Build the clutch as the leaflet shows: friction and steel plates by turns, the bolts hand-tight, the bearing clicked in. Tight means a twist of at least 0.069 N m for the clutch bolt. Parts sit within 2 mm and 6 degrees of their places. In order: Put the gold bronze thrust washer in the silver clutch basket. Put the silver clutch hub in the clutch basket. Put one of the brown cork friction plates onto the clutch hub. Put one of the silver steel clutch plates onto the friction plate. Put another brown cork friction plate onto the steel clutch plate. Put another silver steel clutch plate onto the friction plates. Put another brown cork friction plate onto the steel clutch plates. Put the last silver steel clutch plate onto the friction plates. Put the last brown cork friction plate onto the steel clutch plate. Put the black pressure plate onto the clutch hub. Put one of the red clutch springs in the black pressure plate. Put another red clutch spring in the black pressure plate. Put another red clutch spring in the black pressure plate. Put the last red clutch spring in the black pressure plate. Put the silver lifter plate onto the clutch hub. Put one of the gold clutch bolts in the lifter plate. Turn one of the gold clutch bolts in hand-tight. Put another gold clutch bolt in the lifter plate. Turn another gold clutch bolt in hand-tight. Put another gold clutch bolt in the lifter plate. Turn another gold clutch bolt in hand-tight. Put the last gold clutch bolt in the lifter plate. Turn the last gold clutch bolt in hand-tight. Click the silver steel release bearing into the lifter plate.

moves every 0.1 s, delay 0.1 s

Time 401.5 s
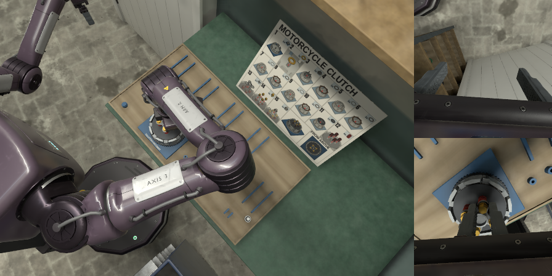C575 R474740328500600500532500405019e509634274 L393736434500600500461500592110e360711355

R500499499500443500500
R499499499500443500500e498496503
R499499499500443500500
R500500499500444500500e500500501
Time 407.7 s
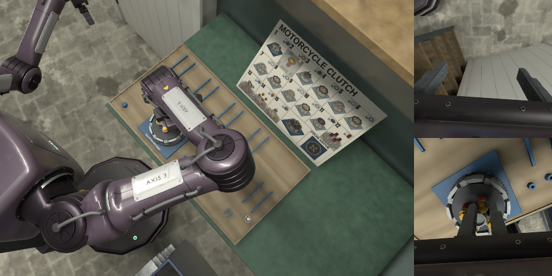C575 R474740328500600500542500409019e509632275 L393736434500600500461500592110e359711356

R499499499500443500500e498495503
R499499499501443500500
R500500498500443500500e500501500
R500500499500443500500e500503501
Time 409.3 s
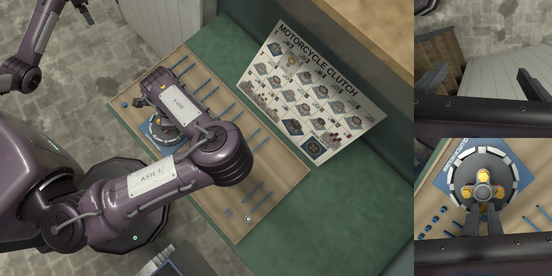C575 R474740328500600500501500600011e507628276 L393736434500600500461500592110e359711356

R500500498500524500500
R500500499500546500500
R500500499500555500500
R500500499500557500500
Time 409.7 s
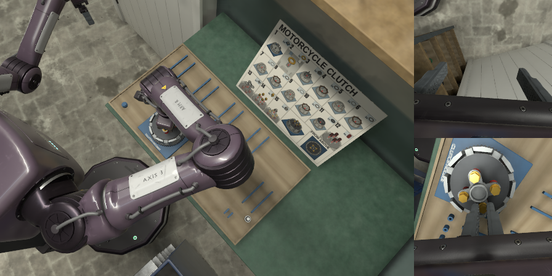C575 R474740328500600500536500593011e508630275 L393736434500600500461500592110e359711356

R500500498500557500500e503511498
R500500498500557500500
R500500499500557500500
R500500499500557500500e503510497
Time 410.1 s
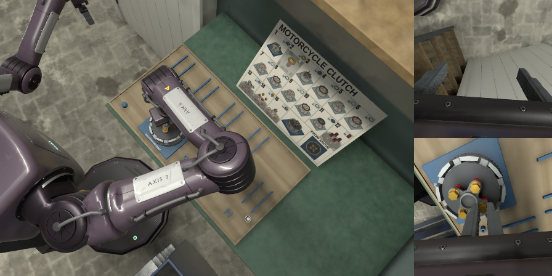C575 R474740328500600500598500522011e510637273 L393736434500600500461500592110e359711356

R500500498500557500500
R499500499500557500500
R499500499500557500500e501509500
R500500499500557500500
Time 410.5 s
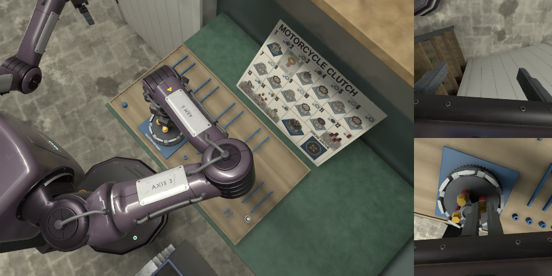C575 R474740328500600500585500448011e511640272 L393736434500600500461500592110e359711356

R500500499500557500500
R500500499500557500500
R500500499500557500500e500507499 Le503499502
R500500499500557500500e499500502
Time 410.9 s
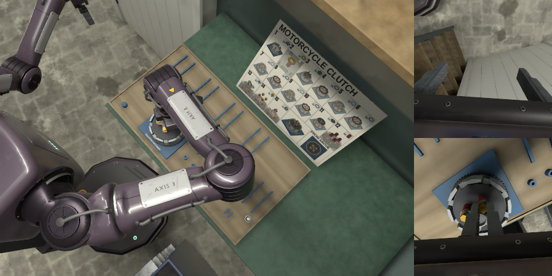C575 R474740328500600500504500400011e512645270 L393736434500600500461500592110e359711355

R499500499500557500500e498497504
R499500499500557499500
R500500499500557500500e500502501 Le502500502
R500500498500557500500e499497502
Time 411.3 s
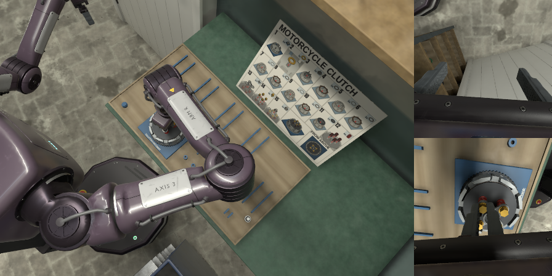C575 R474740328500600500434500425011e512645271 L393736434500600500461500592110e359711355

R500500498500557500500
R500500499500557500500e500505500
R500500499500557500500e499498503 Le502498501
R500500499500553500515
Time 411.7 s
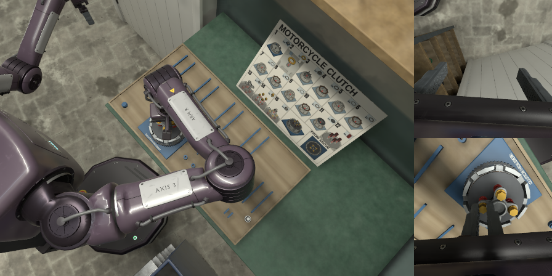C575 R474740328500600500401500513011e512644270 L393736434500600500461500592110e360711355

R500500499500533500508e499501502
hold
hold
hold
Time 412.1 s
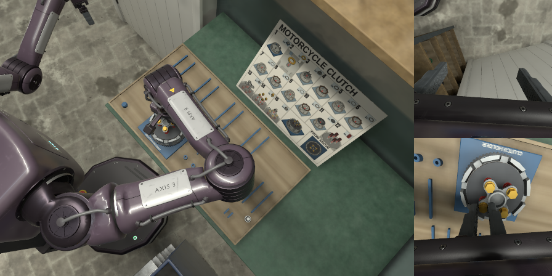C575 R474740328500600500414500551026e512644270 L393736434500600500461500592110e360711355

hold
hold
hold
R499499498500496500500
R499499498500477500500
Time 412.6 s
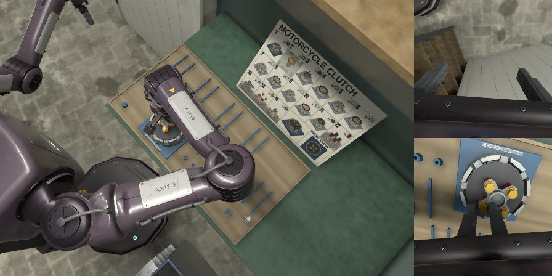C575 R474740328500600500413500550019e512644270 L393736434500600500461500592110e360711355

R500499499500456500500
R499499500501447500500e498492504
R499500500501446500500
R500500499500446499500e498490505
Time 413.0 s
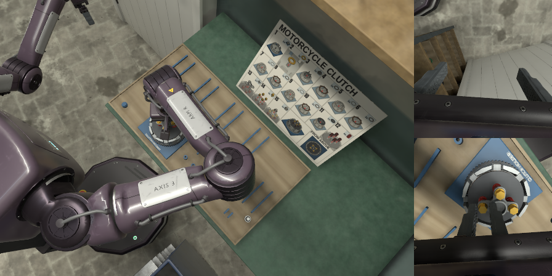C575 R474740328500600500401500487019e511642271 L393736434500600500461500592110e360711355

R500499499500445499500
R500499498500445500500
R499500499500445500500e497490505
R500499499500445500500
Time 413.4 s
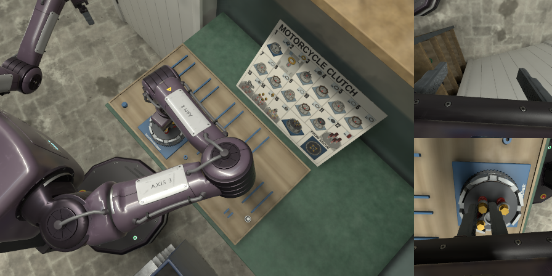C575 R474740328500600500452500412019e510637273 L393736434500600500461500592110e360711355

R500499499500446500500
R499499499500446500500e496491506
R499500499500445500500
R500499499501445500500e495487505
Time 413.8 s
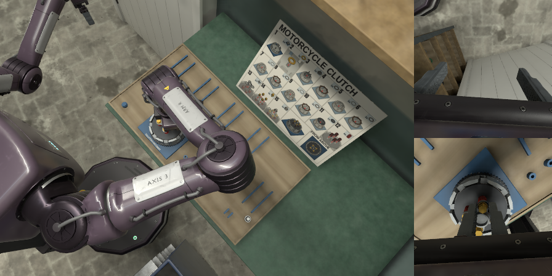C575 R474740328500600500523500403019e509634274 L393736434500600500461500592110e360711355

R500499499501445500500
R499499499500445500500e498495503
R500499499500446500500e500500501
R500500499500446500500
